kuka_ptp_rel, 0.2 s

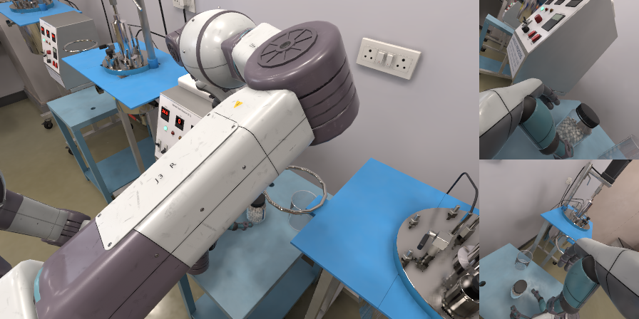R joints 143 10 -108 94 101 -111 159, 682 39 1096, 0 1 -100, 13 -99 -1, 76, tips 21 10 153, 30 106 154, 6 106 154. L joints 45 21 -59 105 -47 -84 160, 692 22 726, 89 -28 -37, -30 -95 0, 92, tips 22 -2 153, 30 -115 155, 6 -114 154. Torso joints 420. Camera 229 -436 1579, 53 52 -67, 70 -72 -1

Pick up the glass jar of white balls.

R: PTP_REL {A1 0.10, A2 0.00, A3 0.05, A4 0.03, A5 0.05, A6 -0.06, A7 0.03}
R: GRIP(76.4)
L: PTP_REL {A1 1.97, A2 -1.61, A3 -0.04, A4 -3.73, A5 0.75, A6 1.31, A7 0.75}
L: GRIP(89.0)
L: SET_thumb({thumb_x 0.1, thumb_y 1.2, thumb_z -0.4})
L: SET_middle({middle_x 0.0, middle_y 1.0, middle_z 0.0})
